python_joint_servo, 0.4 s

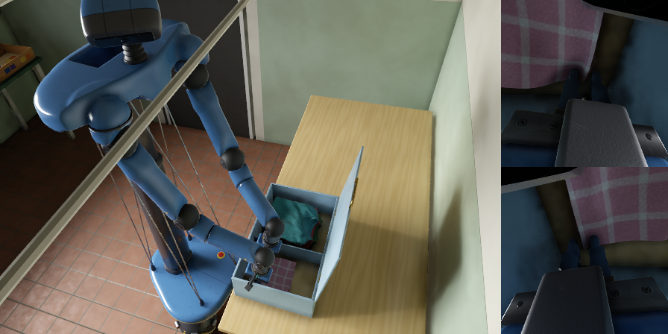R joints -5 25 53 2 -92 -94, 513 -170 38, -24 1 -97, 96 15 -24, 18. L joints -28 36 33 9 -80 -55, 493 -46 36, -23 -5 -97, -96 -15 24, 18. Torso joints 787. Base. Camera 955 -832 1469, -38 61 -70, 88 47 -7
right.servo_j([-0.089, 0.433, 0.929, 0.033, -1.606, -1.633])
right.gripper.move(0.018)
left.servo_j([-0.496, 0.629, 0.584, 0.154, -1.401, -0.955])
left.gripper.move(0.018)
torso.move(0.787)
base.move(0.000, 0.000, 0.000)

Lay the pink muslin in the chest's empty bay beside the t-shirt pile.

right.servo_j([-0.085, 0.338, 1.246, 0.043, -1.746, -1.632])
right.gripper.move(0.027)
left.servo_j([-0.515, 0.487, 1.013, 0.102, -1.622, -0.897])
left.gripper.move(0.027)
